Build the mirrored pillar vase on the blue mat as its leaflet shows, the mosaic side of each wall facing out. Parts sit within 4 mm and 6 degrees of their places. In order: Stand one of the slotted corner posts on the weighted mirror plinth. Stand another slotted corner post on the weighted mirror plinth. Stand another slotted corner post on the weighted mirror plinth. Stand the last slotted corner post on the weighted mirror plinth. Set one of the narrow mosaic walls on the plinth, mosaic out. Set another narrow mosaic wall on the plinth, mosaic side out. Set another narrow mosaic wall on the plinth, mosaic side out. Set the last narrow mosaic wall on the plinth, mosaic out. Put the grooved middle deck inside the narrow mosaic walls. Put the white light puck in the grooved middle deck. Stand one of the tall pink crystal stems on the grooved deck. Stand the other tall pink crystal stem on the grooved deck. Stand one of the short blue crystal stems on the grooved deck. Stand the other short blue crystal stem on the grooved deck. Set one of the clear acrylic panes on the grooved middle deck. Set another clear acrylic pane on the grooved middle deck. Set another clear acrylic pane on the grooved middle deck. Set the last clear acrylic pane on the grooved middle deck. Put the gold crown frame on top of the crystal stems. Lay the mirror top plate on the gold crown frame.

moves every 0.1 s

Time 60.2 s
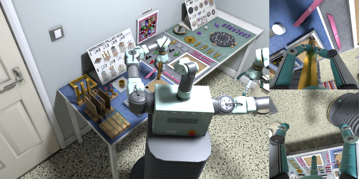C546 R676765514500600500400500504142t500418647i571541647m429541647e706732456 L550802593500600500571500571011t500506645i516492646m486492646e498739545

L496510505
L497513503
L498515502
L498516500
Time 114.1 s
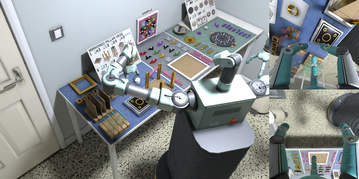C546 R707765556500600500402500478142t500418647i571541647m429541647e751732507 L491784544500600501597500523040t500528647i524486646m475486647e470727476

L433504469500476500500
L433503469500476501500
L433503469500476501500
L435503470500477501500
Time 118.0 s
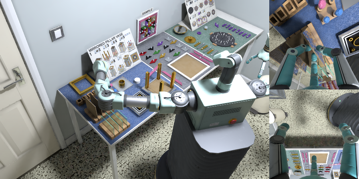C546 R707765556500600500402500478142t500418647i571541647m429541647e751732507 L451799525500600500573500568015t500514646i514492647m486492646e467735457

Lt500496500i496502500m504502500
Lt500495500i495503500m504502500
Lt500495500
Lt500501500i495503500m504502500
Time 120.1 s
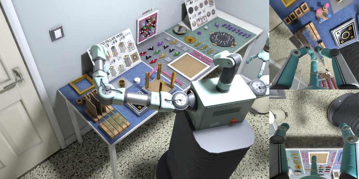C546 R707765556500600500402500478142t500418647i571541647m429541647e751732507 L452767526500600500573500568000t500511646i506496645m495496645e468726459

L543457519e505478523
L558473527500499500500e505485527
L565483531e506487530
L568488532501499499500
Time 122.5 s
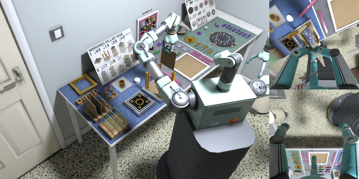C546 R708765556500600500402500479142t500418647i571541647m429541647e751732507 L560751580502600503569496572000t500511646i506496645m495496645e511712530

hold
L500498499
hold
hold
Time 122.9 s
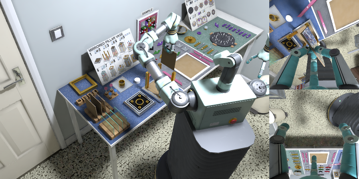C546 R708765556500600500402500478142t500418647i571541647m429541647e751732507 L560751580503600504569495572000t500511646i506496645m495496645e511712530

hold
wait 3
L498499498
L497499498
hold
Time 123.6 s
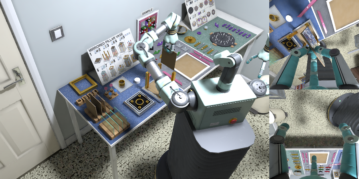C546 R708765556500600500402500478142t500418647i571541647m429541647e751732507 L560751580503600504569495572000t500511646i506496645m495496645e511712530

L498499498
hold
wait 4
L498502498
L498506498500500499500m517510488
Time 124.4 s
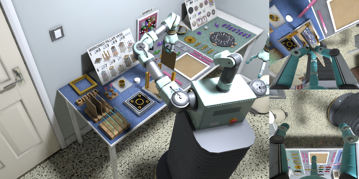C546 R708765556500600500402500478142t500418647i571541647m429541647e751732507 L560751580503600504569495572000t500511646i506496645m495496645e511712529

L498510498
L498511499
L498511499m517511487
L499510499
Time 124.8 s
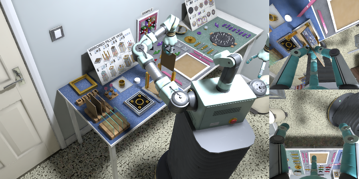C546 R708765556500600500402500478142t500418647i571541647m429541647e751732507 L559755580504600504569495572000t500511646i506496645m495496645e510715530

Lt500485491
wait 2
Lm518511487
Lt500485492
hold
L499501498
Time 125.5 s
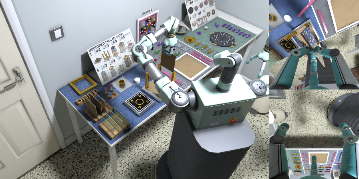C546 R708765556500600500402500478142t500418647i571541647m429541647e751732507 L559756580504600504569495572000t500510646i506496645m495496645e509716530

L499509498
L499520498
L499535499
L499546499
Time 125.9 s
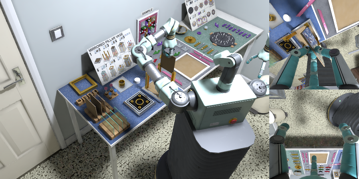C546 R708765556500600500402500479142t500418647i571541647m429541647e751732507 L559761580504600504569495572000t500510646i506496645m495496645e508720530

L499555499
L499559499e495545502
L499556499e497544502
L499551499
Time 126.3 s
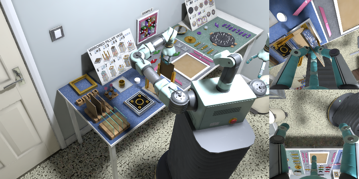C546 R708765556500600500402500478142t500418647i571541647m429541647e751732507 L559778580504600503569495572000t500510646i506496645m495496645e507732531

L500540499
L499530498
L500522498
L499517498
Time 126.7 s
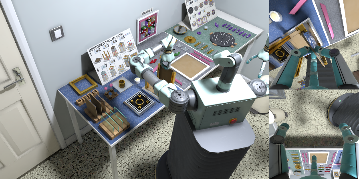C546 R708765556500600500402500478142t500418647i571541647m429541647e751732507 L559789580504600504569495572000t500510646i506496645m495496645e506740530

L499512499
L499506499
hold
hold
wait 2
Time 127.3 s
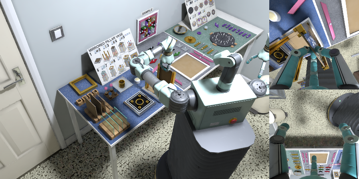C546 R708765556500600500402500478142t500418647i571541647m429541647e751732507 L559793580504600504569495572000t500510646i506496645m495496645e506742530

Lt500493496i491505495m509506494
Lt500501500i499500500m501500500
Lt500502500i501499500m499499500
Lt500502500i502499500m498499500
Lt500503499i503498499m497498499
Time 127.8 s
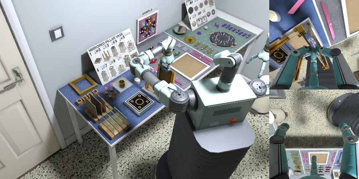C546 R708765556500600500402500478142t500418647i571541647m429541647e751732507 L559793580504600504569495572005t500513646i508494645m493494646e506742530

Lt500506500i506497500m492496500
Lt500506500i507497501m492496500
Lt500503501m493497501
hold
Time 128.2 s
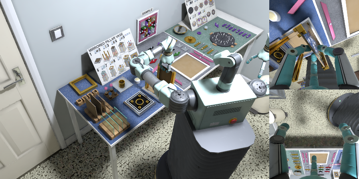C546 R708765556500600500402500478142t500418647i571541647m429541647e751732507 L559793580504600504569495572019t500519646i514492646m485491646e506742530

Li502499501
L500493498i502499501
L500481498m499500500
L496467496500498500500
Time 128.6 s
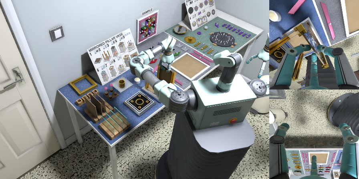C546 R708765556500600500402500478142t500418647i571541647m429541647e751732507 L559790580504600504569495572021t500519647i516491647m484491646e506741530

L489454493500493500500
L475456486499484500500
L459467476499472499500
L444482467498462499500
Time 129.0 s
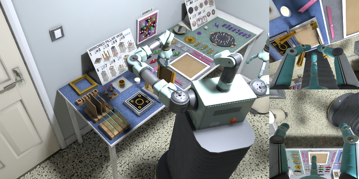C546 R708765556500600500402500479142t500418647i571541647m429541647e751732507 L552779576503600504555495583022t500519647i516491647m484491646e502734527

L435493463498456499500e454509458
L432497461498453499500
L431499460498452499500
L431499460498452499500
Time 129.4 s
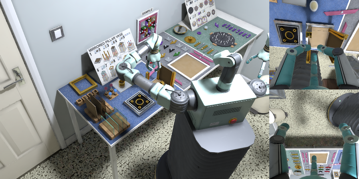C546 R707765556500600500402500478142t500418647i571541647m429541647e751732507 L532778565503600504510496599022t500519647i516491647m484491646e487736513

L431500459498452499500
L431500460498452500500
L431501459498452500500
L431501460498452500500
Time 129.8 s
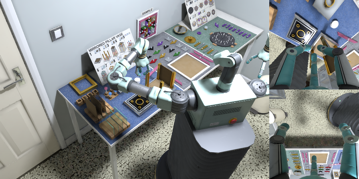C546 R708765556500600500402500479142t500418647i571541647m429541647e751732507 L511778553502600503461498592022t500519647i516491647m484491646e476738495

L431502460498452500500
L431503460499452500500
L431503460499452500500
L431503460499452500500
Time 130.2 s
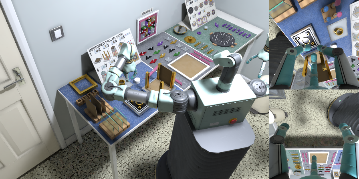C546 R707765556500600500402500478142t500418647i571541647m429541647e751732507 L490779541501600503421499561022t500519647i516491647m484491646e470739477

L431502460499452500500
L431502460499452500500
L432503459499452500500
L432503459499453500500
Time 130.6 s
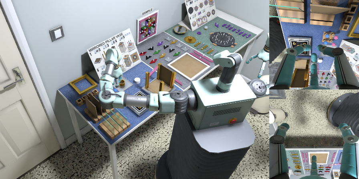C546 R707765556500600500402500478142t500418647i571541647m429541647e751732507 L469780529501600502401501515022t500519647i516491647m484491646e467739462

L432503460499453500500
L431502460499452500500
L431502460499452500500
L434503462499453500500
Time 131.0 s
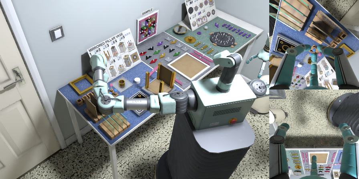C546 R707765556500600500402500478142t500418647i571541647m429541647e751732507 L448781518501600501406501466022t500519647i516491647m484491646e467737451

L439505464499454501500
L451509471499462501500
L465515479
L480516487500488501500
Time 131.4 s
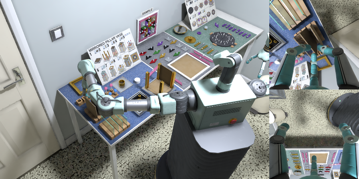C546 R707765556500600500402500478142t500418647i571541647m429541647e751732507 L434785509500600500425501434022t500519647i516491647m484491646e467737448

L491512493
hold
hold
hold
hold
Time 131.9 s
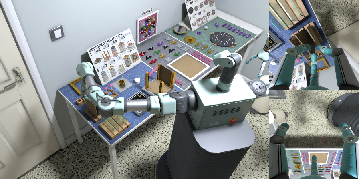C546 R707765556500600500402500478142t500418647i571541647m429541647e751732507 L432787508500600501426500432022t500519647i516491647m484491646e467737447

hold
hold
L501499500
L502499500
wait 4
L501498499
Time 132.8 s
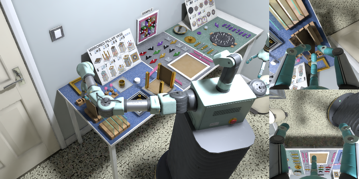C546 R707765556500600500402500478142t500418647i571541647m429541647e751732507 L432787508500600501426500432022t500519647i516491647m484491646e467737447

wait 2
L499506497500499500500
L497514495
L497523495499499499500
L498527496
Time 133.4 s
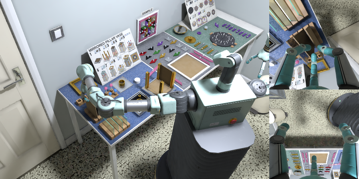C546 R707765556500600500402500478142t500418647i571541647m429541647e751732507 L432792507500600500427500432022t500519647i516491647m484491646e467737447

L499526498
L500522499
L501514499
L501507499
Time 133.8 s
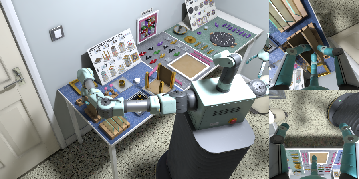C546 R707765556500600500402500478142t500418647i571541647m429541647e751732507 L431799507501600500427500432022t500519647i516491647m484491646e467739447

hold
hold
hold
Lt500496500i496502500m503502500
Lt500495500
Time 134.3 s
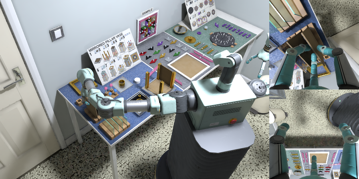C546 R707765556500600500402500478142t500418647i571541647m429541647e751732507 L431799507501600500427500432019t500517647i515491647m485491646e467739447

Lt500495500i495503500m504502500
Lt500495500i495503500m504502500
Lt500495500i495503500m504502500
Lt500495500i495503500m504502500
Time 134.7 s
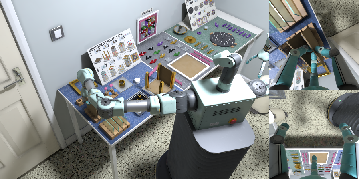C546 R707765556500600500402500478142t500418647i571541647m429541647e751732507 L431799507501600500427500432008t500511647i510494647m489493647e467739447

Lt500500499i499501499m504503500
Lt500501499m504503500
Lm505503500
Lm505503500
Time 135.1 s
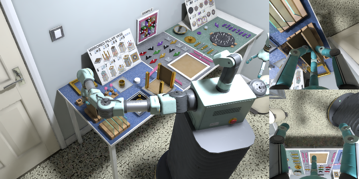C546 R707765556500600500402500478142t500418647i571541647m429541647e751732507 L431799507501600500427500432006t500513647i509494646m492495647e467739447

Lt500496498i496503498m504503497
Lt500490496i488507494m511507492
Lt500484492i482510488m517511486
Lt500484491i482511487m518511486
L501496499t500484491i482511487
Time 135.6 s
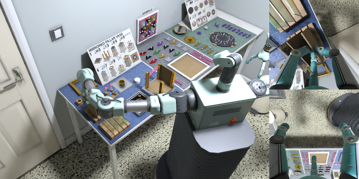C546 R707765556500600500402500478142t500418647i571541647m429541647e751732507 L431799507501600500427500432000t500511646i506496645m495496646e467739447

L501487499m518511487
L501474499t500485492
L501457499
L501443499500501501500
